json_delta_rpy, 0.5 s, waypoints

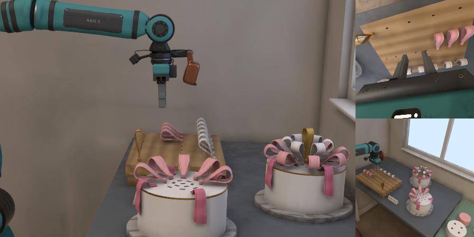R 573 -177 208, 4 -2 -100, 34 94 -1, 33. Base. Camera 38 -1865 521, 32 93 -20, 95 -32 3

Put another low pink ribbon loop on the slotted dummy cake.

{"arm": {"position": {"x": 34.8, "y": 81.4, "z": -73.1}, "rotation": {"roll": 0.3, "pitch": -0.7, "yaw": 0.0}}, "base": {"forward": 0.1, "left": 0.0, "turn_left": 0.0}}
